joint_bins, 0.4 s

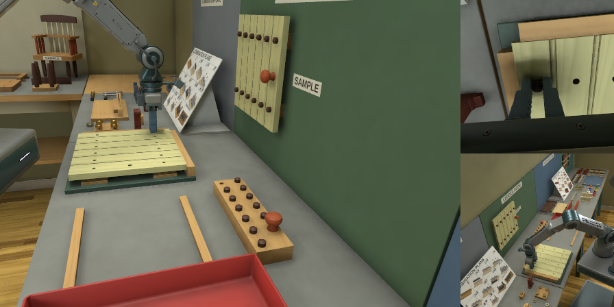R joints -65 47 -30 95 31 46 8, 453 382 866, 0 0 -100, 22 -98 0, 13. Torso joints 525. Base. Camera 581 -661 1212, 11 92 -38, 99 -10 5

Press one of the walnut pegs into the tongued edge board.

127 126 127 128 127 129 129 59 128 128 128 128
